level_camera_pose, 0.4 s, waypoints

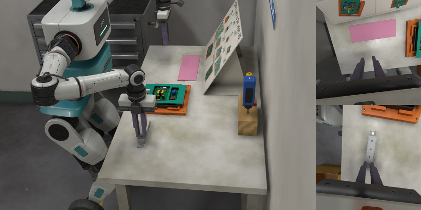R -133 959 1199, 0 100 1, 99 0 -16, 15. L -23 872 1805, 0 100 0, -16 0 -99, 30. Base. Camera 1000, -4 57 82, 100 7 0
R467740550500600501599500484015 L494718701500600500484500401030 B500500500

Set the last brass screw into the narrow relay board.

R467740550500600501599500484009
